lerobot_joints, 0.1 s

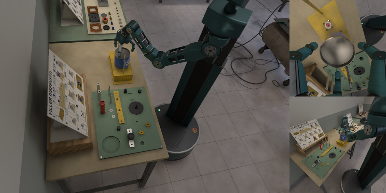R joints 81 41 95 -14 -98 -165, 139 -520 976, 0 1 -100, 22 98 1, 119, tips 0 -67 153, 59 34 153, -59 34 153. Torso joints 642. Base. Camera 1084 73 1974, -56 -22 -80, -51 85 13
{"j1.pos": 80.6, "j2.pos": 41.3, "j3.pos": 94.6, "j4.pos": -14.1, "j5.pos": -98.2, "j6.pos": -164.8, "grip.pos": 80, "thumb_x.pos": 0.0, "thumb_y.pos": -67.4, "thumb_z.pos": 152.6, "index_x.pos": 58.9, "index_y.pos": 34.0, "index_z.pos": 152.5, "middle_x.pos": -58.8, "middle_y.pos": 33.9, "middle_z.pos": 152.5, "t1.pos": 642.2, "forward.pos": 0.0, "left.pos": 0.0, "turn_left.pos": 0.0}

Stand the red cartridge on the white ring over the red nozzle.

{"j1.pos": 78.2, "j2.pos": 41.8, "j3.pos": 96.1, "j4.pos": -15.4, "j5.pos": -100.5, "j6.pos": -164.1, "grip.pos": 66, "thumb_x.pos": 0.0, "thumb_y.pos": -54.3, "thumb_z.pos": 152.6, "index_x.pos": 48.9, "index_y.pos": 28.0, "index_z.pos": 152.5, "middle_x.pos": -48.8, "middle_y.pos": 27.9, "middle_z.pos": 152.5, "t1.pos": 642.2, "forward.pos": 0.0, "left.pos": 0.0, "turn_left.pos": 0.0}
